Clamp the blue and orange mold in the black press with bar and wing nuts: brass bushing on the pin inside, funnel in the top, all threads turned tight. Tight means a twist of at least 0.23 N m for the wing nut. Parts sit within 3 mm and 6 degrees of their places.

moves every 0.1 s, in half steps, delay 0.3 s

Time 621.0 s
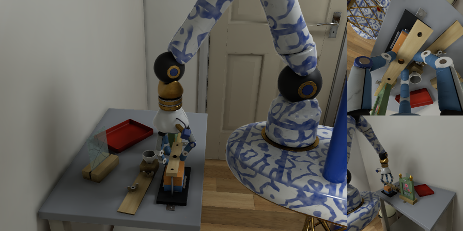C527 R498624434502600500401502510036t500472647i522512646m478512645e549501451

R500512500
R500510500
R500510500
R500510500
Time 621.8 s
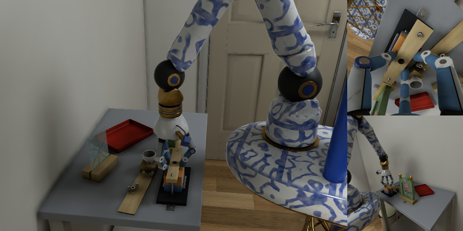C527 R498629434502600500401502510036t500472647i522512646m478512645e546503451

hold
R500500500
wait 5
Rt500504499i499497500m501498500
Rt500500499i499500500m501500500
Rt500499500i501500500m499500500
Rt500499500i502501500m498500500
Ri501500500m499500500
R500496500i502501500m498501500
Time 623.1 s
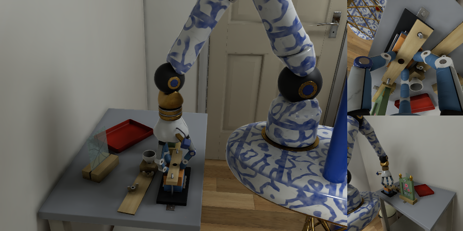C527 R498630434502600500401502510037t500471646i522513646m478512646e544503450

Rt500495500i506503500m493504500
R498494499t500494500i507504501m493504501
Rt500496500
Rt500499500
Rt500501500
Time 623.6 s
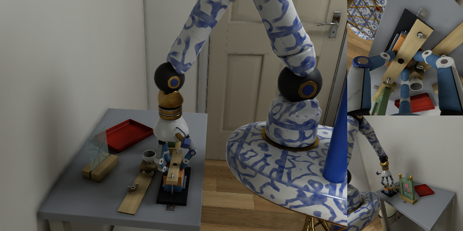C527 R498630434502600500401502510042t500469647i524514646m476514646e544503450

hold
hold
R499486502t500502499i497498499m503499499
R498470504t500506498i493496498m507496498
R489462506501504503500t500502500i498499500m502499500
